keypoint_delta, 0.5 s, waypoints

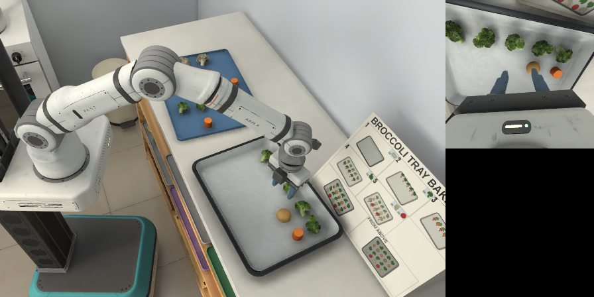R 212 939 616, 1 100 0, 66 0 -75, 50. Base. Camera 1030, 3 78 63, 100 -4 0

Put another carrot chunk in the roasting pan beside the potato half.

R454491697507500499488501502 B500500500
